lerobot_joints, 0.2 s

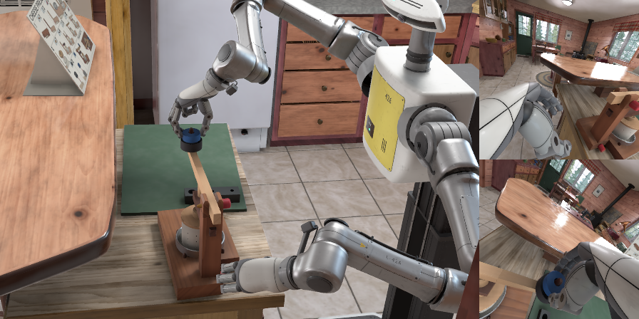R joints 109 51 -98 123 69 -76 109, 621 -67 307, -2 -1 -100, 98 -19 -2, 39, tips 14 24 134, 26 79 135, 7 78 135, -11 47 60. L joints 2 68 9 116 93 -54 37, 562 405 220, 4 -71 -70, -100 -4 -1, 58, tips 13 -14 134, 25 -88 135, 7 -88 135, -12 -89 131. Torso joints 798. Base. Camera 812 1472 1163, -18 -84 -52, -98 18 5
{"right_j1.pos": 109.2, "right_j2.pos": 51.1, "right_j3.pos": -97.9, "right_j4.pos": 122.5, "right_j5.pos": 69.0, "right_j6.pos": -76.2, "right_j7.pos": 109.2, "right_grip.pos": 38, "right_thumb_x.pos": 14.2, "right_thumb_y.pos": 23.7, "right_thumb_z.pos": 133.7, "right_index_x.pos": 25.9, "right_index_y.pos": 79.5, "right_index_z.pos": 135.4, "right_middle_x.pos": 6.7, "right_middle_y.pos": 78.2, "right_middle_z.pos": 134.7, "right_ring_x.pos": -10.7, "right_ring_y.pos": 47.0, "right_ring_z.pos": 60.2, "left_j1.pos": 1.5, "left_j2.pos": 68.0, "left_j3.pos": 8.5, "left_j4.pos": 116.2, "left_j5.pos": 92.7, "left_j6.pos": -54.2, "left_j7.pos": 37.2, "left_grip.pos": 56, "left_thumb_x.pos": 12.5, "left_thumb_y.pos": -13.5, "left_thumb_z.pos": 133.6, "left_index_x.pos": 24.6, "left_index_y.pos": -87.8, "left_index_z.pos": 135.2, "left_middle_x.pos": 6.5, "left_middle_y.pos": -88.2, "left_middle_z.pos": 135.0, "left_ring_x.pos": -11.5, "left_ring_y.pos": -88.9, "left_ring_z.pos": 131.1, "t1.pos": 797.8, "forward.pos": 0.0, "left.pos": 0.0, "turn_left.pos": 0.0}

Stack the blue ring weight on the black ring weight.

{"right_j1.pos": 109.0, "right_j2.pos": 51.1, "right_j3.pos": -97.9, "right_j4.pos": 122.6, "right_j5.pos": 68.8, "right_j6.pos": -76.2, "right_j7.pos": 109.3, "right_grip.pos": 23, "right_thumb_x.pos": 17.3, "right_thumb_y.pos": 56.0, "right_thumb_z.pos": 123.5, "right_index_x.pos": 23.7, "right_index_y.pos": 61.2, "right_index_z.pos": 130.6, "right_middle_x.pos": 6.5, "right_middle_y.pos": 64.0, "right_middle_z.pos": 130.2, "right_ring_x.pos": -10.6, "right_ring_y.pos": 46.3, "right_ring_z.pos": 60.5, "left_j1.pos": 1.5, "left_j2.pos": 67.9, "left_j3.pos": 8.5, "left_j4.pos": 116.2, "left_j5.pos": 92.7, "left_j6.pos": -54.2, "left_j7.pos": 37.1, "left_grip.pos": 57, "left_thumb_x.pos": 12.9, "left_thumb_y.pos": -13.6, "left_thumb_z.pos": 133.6, "left_index_x.pos": 24.6, "left_index_y.pos": -87.7, "left_index_z.pos": 135.2, "left_middle_x.pos": 6.6, "left_middle_y.pos": -88.1, "left_middle_z.pos": 135.1, "left_ring_x.pos": -11.5, "left_ring_y.pos": -88.8, "left_ring_z.pos": 131.1, "t1.pos": 797.9, "forward.pos": 0.0, "left.pos": 0.1, "turn_left.pos": 0.0}
